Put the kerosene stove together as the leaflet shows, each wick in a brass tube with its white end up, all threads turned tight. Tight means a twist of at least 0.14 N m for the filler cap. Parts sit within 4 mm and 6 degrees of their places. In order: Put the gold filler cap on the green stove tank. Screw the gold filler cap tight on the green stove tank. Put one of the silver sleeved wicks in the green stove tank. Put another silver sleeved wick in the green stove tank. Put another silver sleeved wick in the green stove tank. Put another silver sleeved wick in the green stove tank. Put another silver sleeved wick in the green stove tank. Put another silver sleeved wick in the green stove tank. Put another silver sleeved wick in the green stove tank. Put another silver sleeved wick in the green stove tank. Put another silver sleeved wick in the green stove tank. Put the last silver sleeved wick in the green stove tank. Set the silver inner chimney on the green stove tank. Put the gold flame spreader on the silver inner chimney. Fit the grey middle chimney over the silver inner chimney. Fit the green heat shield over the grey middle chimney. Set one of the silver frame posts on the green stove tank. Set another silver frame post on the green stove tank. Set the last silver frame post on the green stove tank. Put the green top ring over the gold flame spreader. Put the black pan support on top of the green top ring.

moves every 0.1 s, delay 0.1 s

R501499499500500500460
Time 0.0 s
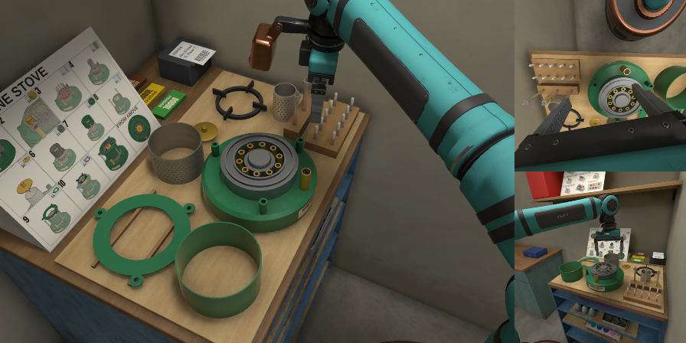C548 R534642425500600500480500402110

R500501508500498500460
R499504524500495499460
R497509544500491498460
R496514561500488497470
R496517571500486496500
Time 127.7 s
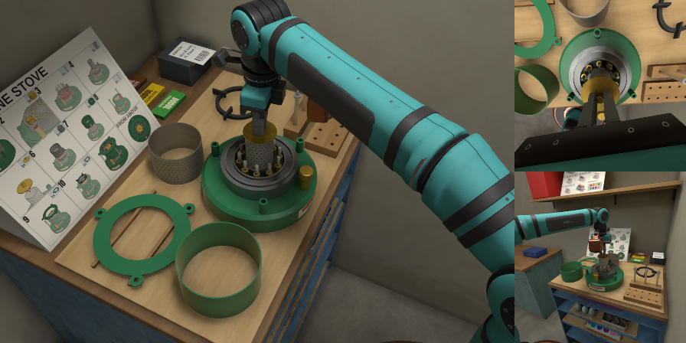C548 R504655417499600501528500596013

hold
hold
R501493499
R501483499
R501479499
R501484499
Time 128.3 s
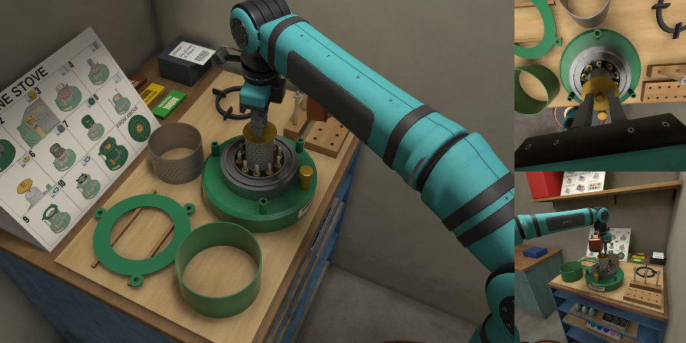C548 R504653417499600500528500596026

hold
hold
hold
R498494498500500500492
R492492499
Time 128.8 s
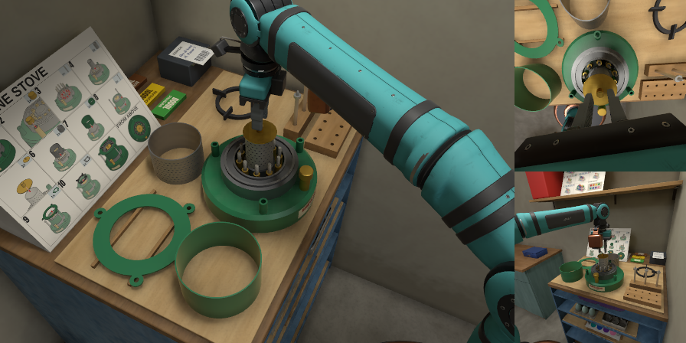C548 R504649417499600500528500596026

R474497500
R456505502
R438515503
R429522504
R424527504
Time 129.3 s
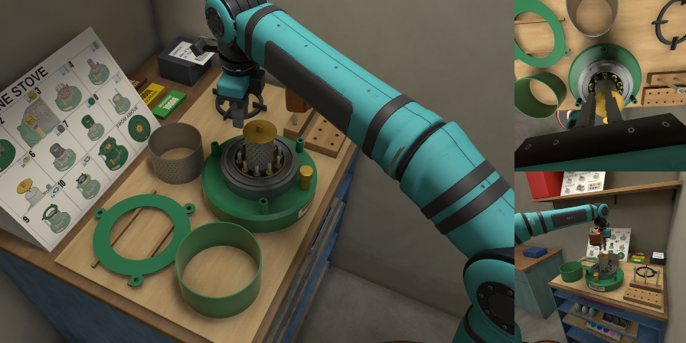C548 R492650418500600500528500596018

R424530503
R426534503
R431537503
R447538502
R465535501
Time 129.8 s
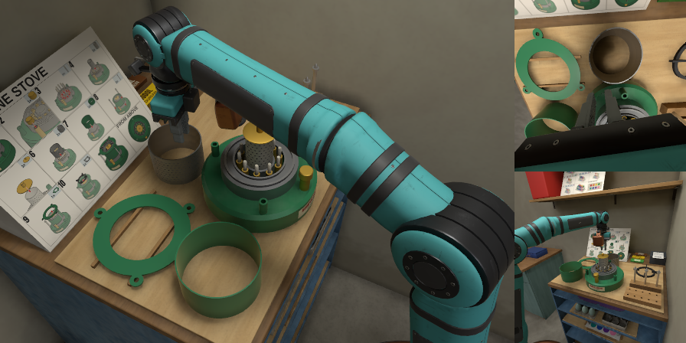C548 R461663420500600500528500596018

R483525499
R493513499
R498505499
hold
hold
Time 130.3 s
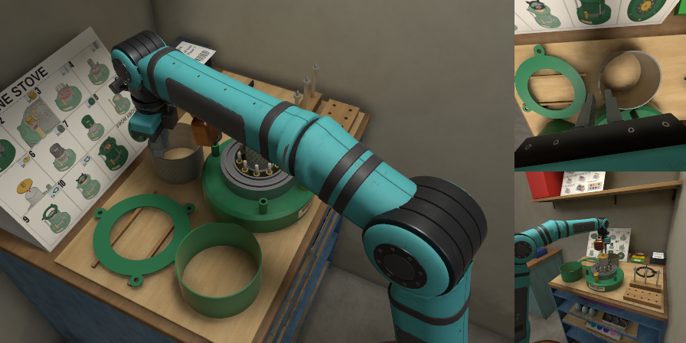C548 R451673420499600500528500596018

R501499499
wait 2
R501513499
R501526498499500499500
R501533498
R501529499
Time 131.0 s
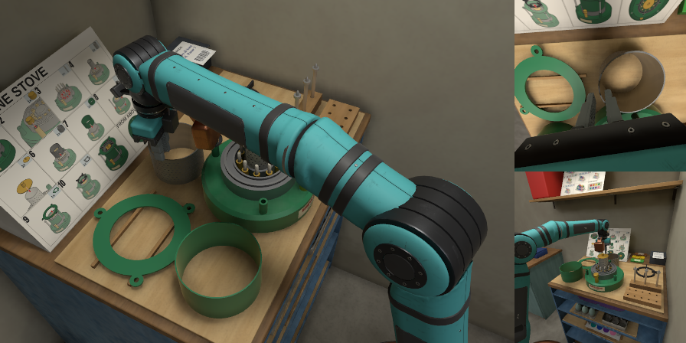C548 R451677420500600500528500596018

R502518499
hold
hold
hold
hold
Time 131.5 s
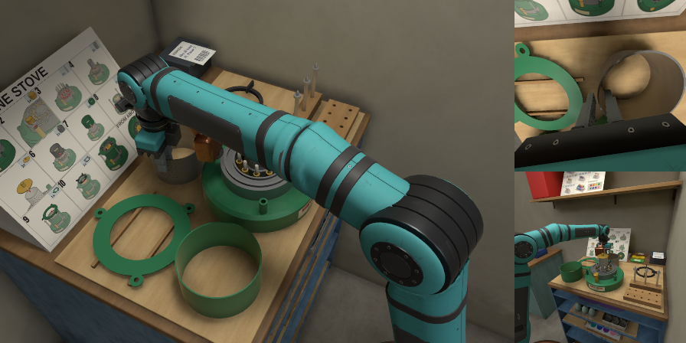C548 R452686420500600499528501596018

R500499498500500500482
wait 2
R501498499
hold
R501498499500500501500
hold
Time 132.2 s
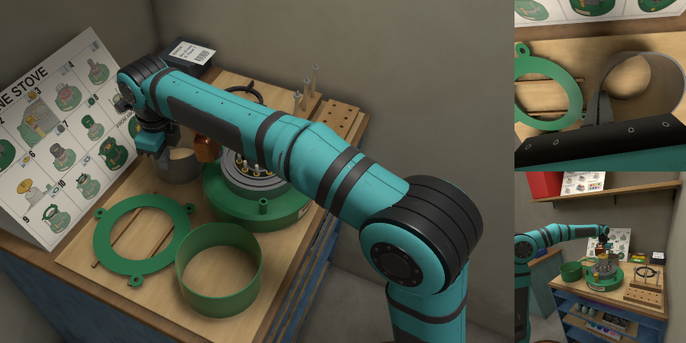C548 R451686420500600500528500596001

hold
hold
R501482499
R501463499
R502440499
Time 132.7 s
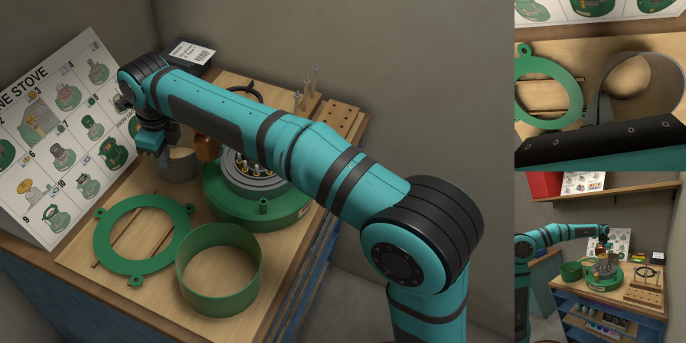C548 R451683420500600499528501596001

R504426498
R511419495
R520419492
R533423487
R545430483
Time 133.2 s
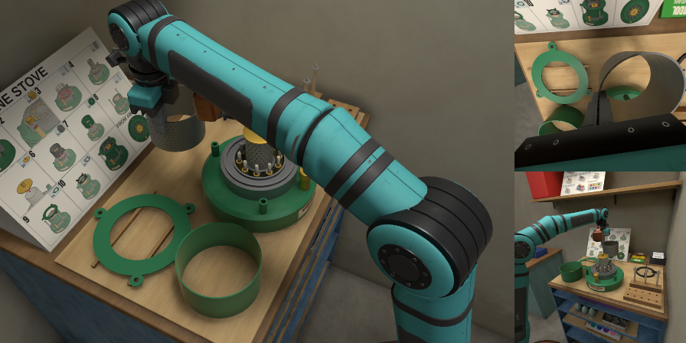C548 R455653419499600499528501596001

R556440478
R565451475
R571463473
R574475472
R570492473
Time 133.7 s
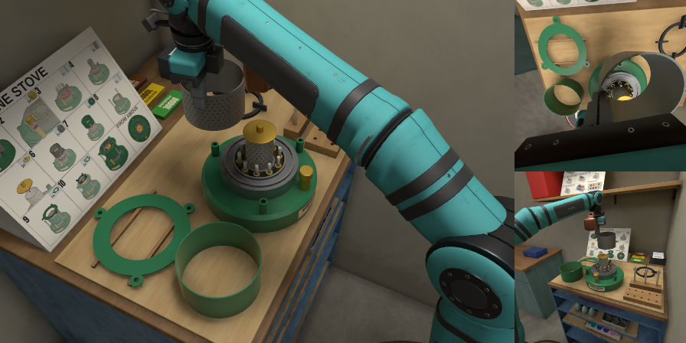C548 R480632410499600499528501596001

R561507476
R541519484
R522523491
R509518497
R503510498
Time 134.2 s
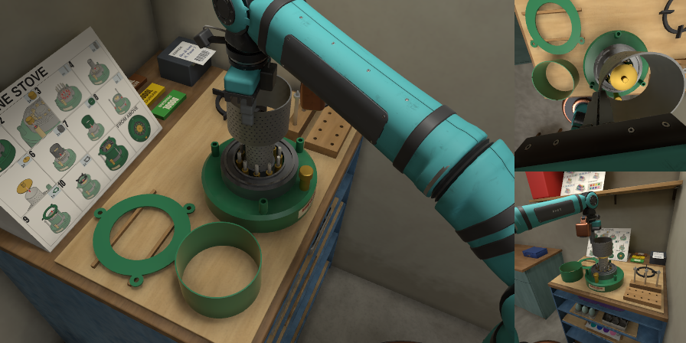C548 R499637403499600499528501596001

hold
hold
hold
R501513499
R501529499501500499500
R501544499
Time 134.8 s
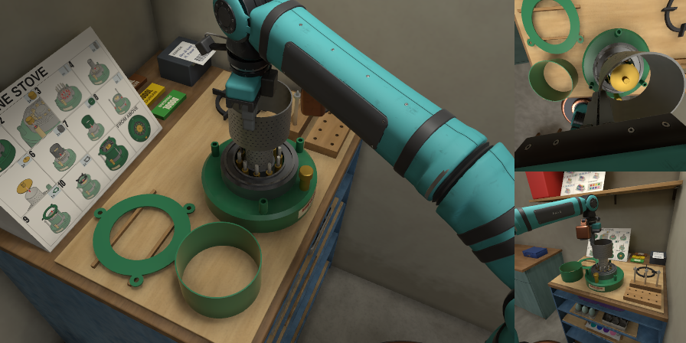C548 R499639403499600499528501596001

R501548499
R501542498
R501532498
R501522498
R501516499
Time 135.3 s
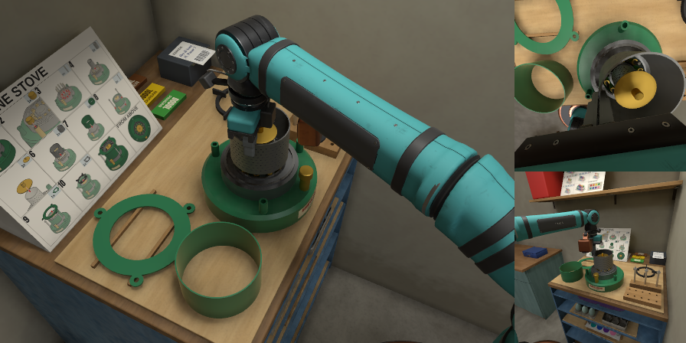C548 R500657403500600500528500596001

R501509499
R501504499
hold
hold
R500499499500500500517
